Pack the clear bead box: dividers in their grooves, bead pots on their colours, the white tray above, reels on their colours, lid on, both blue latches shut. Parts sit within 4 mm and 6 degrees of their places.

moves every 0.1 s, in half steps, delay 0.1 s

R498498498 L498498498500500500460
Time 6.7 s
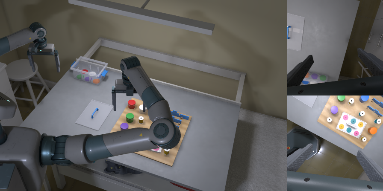C543 R494765511500600500600500501128e528718435 L372785602500600500400500498128e309730546

L498504500500498500460
L500512502500492500460
L499520504500482500460
L501524506500470500460
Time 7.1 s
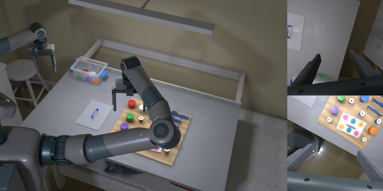C543 R494765511500600500600500501128e528718435 L372786603500600500400500496068e309731546

L501526506500458500469
L501526506500452500500
L501524504500448500500
L501524504502448500500
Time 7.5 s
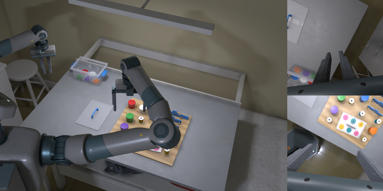C543 R494765511500600500600500501128e528718435 L372790604500600499403499475022e310733546

L501524506502446498500
L501524506502446498500
L499524506500446500500
L499526506500448500500
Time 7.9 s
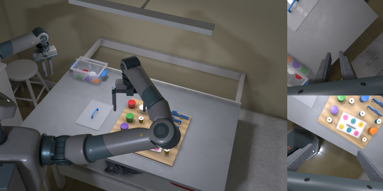C543 R494765511500600500600500501128e528718435 L373794605500600500415500448022e311735547

L501526506500448500500
L501526506500448500500
L501524506500446500500
L501524504500446500500
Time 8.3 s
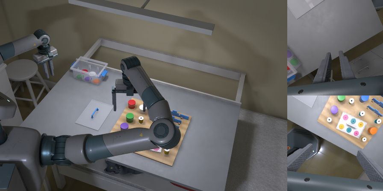C543 R494765511500600500600500501128e528718435 L373799607500600500433500426022e312737547

L501524504502446498500
L501524506502448498500
L501524506502448500500
L501524506500448500500
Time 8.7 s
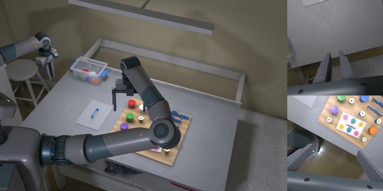C543 R494765511500600500600500501128e528718435 L374803608500600500458500409022e313739548

L501526506500446500500
L501526506500446500500
L501526506500446500500
L501524506500448500500
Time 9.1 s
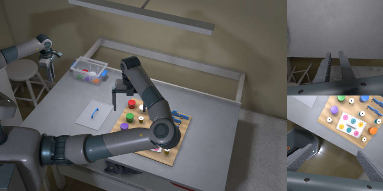C543 R494765511500600500600500501128e528718435 L374807609500600500486500401022e315741548

L501524506500448498500
L501524504502448500500
L501524504502450500500
L501524506502454500500
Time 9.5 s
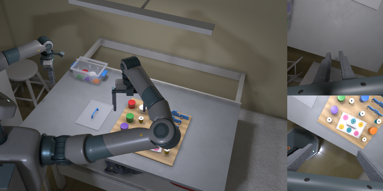C543 R494765511500600500600500501128e528718435 L375811611500600500515500401022e316743548

L501524506500462500500
L499522506500474500500
L499516504500484500500
hold
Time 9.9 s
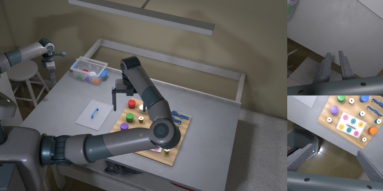C543 R494765511500600500600500501128e528718435 L375816612500600500534500406022e318746548

L498504498
hold
hold
L498498498
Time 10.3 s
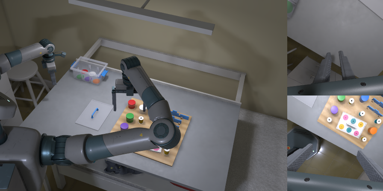C543 R494765511500600500600500501128e528718435 L375817612500600500536500407022e319747548

hold
B502498497
B506494488
B511488475
L504500499500500500500 B516482463
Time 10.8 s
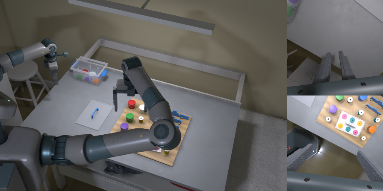C543 R497765509500600500600500499128e529718434 L381816614500600500534500406022e321747550

L504500499 B521476452
B525471442
B528467434
B531464428
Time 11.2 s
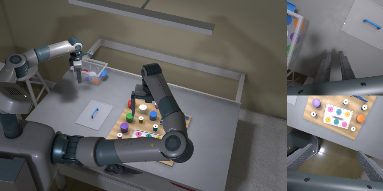C543 R520765498500600500599500484128e538718421 L421817619500600500519500402022e349747564

B532462424
B533461422
B533461421
B532462423
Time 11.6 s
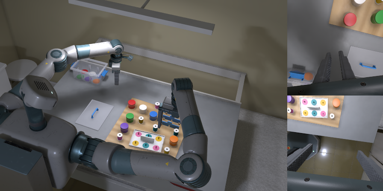C543 R549765476500600500593500462128e549718397 L479817616500600500497500400022e396747578

B530464427
B528467434
B525471442
B521476451
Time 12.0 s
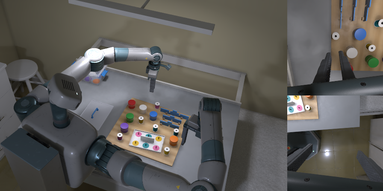C543 R571766450500600500583500444128e554718371 L532817601499600500476500403022e443746582

B516482462
B511488474
B506494486
hold
